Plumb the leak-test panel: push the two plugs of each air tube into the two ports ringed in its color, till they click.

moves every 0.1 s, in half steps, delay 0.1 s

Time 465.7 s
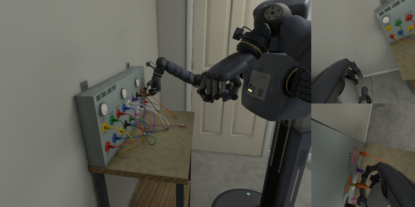C521 R478589531435550442527586544001t517534606i523556608m507545563r490543556l478542551e568581572 L538545367500600500599500515011t518472606i517434608m506457574r490460566l478461559e608541322

R500500500
Rt505513493i499488492
hold
hold
Ri502489494
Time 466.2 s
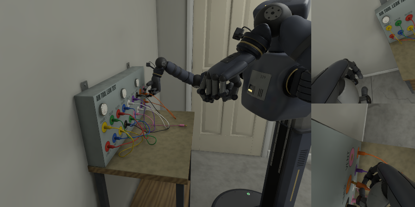C521 R478589531435550443527586544002t521534606i518556607m507545563r490543556l478542551e567581571 L538545367500600500599500515011t518472606i517434608m506457574r490460566l478461559e608541322

hold
hold
R500498503504482518500
R500494506509466534500
R500494506507476524500
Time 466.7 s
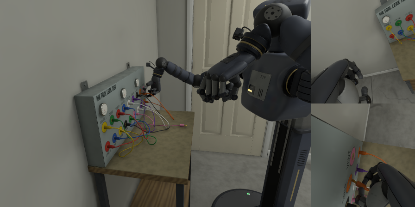C521 R478589531436546438515586548002t521534606i519556608m507545563r490543556l478542551e572582574 L538545367500600500599500515011t518472606i517434608m506457574r490460566l478461559e608541322

R497498503503492508500t500513493
R492500500
R490500502
R492500503
R494502503t501514493i503487492
